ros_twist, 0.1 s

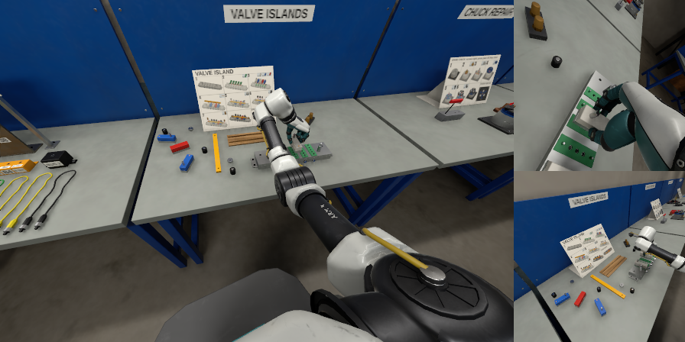R 582 -438 96, 0 0 -100, -17 -98 0, 22, tips 14 28 124, 24 65 125, 6 65 125, -10 43 56, -22 42 51. Base. Head -23 46. Camera 90 -36 571, 61 -27 -74, -39 -92 2

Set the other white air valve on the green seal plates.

twist: {linear: {x: -0.002, y: -0.001, z: -0.010}, angular: {x: 0.00, y: 0.00, z: 0.00}}
gripper: {position: 0.007}
thumb: {thumb_x: 0.000, thumb_y: 0.000, thumb_z: 0.000}
index: {index_x: 0.000, index_y: 0.000, index_z: 0.000}
middle: {middle_x: 0.000, middle_y: 0.000, middle_z: 0.000}
ring: {ring_x: 0.000, ring_y: 0.000, ring_z: 0.000}
little: {little_x: 0.000, little_y: 0.000, little_z: 0.000}
cmd_vel: {linear: {x: 0.000, y: 0.000}, angular: {z: 0.00}}
head: {pan: 0.00, tilt: 0.00}
